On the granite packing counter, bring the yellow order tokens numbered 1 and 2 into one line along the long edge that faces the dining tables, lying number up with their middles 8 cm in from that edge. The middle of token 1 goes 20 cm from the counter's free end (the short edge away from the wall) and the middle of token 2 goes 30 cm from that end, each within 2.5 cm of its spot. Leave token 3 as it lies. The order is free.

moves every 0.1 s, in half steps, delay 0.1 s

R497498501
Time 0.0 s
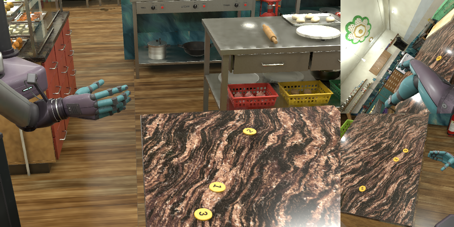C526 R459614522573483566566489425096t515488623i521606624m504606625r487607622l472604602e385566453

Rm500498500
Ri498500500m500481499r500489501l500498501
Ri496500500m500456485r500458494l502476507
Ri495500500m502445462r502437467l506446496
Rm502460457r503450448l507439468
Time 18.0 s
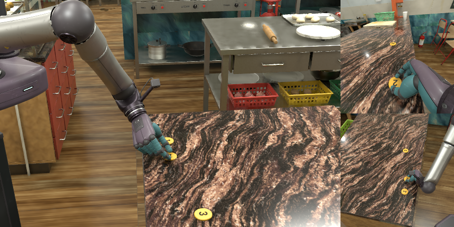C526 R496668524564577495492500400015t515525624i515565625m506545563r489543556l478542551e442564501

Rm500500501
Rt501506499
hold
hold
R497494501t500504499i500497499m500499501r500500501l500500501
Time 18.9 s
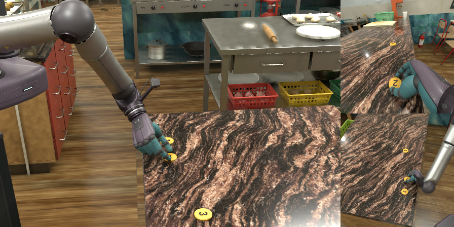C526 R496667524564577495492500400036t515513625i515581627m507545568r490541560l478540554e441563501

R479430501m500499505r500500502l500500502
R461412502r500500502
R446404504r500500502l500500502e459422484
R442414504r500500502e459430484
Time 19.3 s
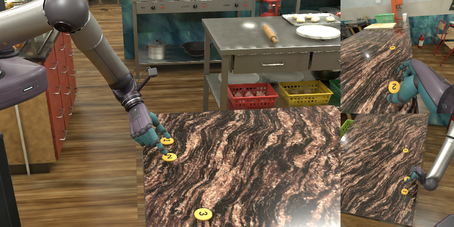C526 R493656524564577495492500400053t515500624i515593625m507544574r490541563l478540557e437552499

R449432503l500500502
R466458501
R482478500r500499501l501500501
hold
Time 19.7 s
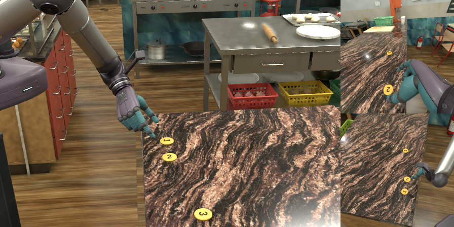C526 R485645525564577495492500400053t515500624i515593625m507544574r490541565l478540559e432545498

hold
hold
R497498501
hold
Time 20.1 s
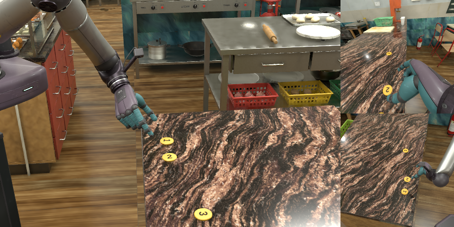C526 R485645525563577495492500400053t515500624i515593625m507544574r490540566l479540559e432545498

hold
hold
hold
hold
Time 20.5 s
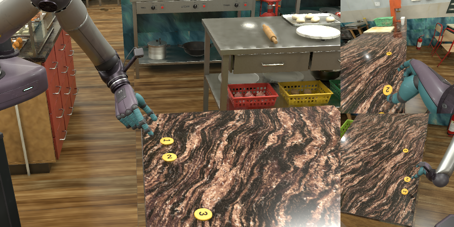C526 R485645525563577495492500400053t515500624i515593625m507544574r490540566l479540559e432545498

hold
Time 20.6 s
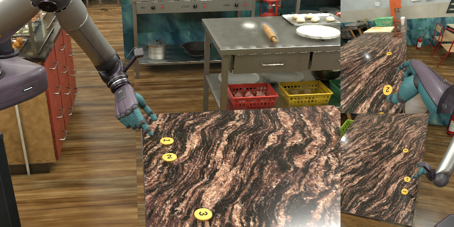C526 R485645525563577495492500400053t515500624i515593625m507544574r490540566l479540559e432545498

hold
hold
hold
hold
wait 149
done
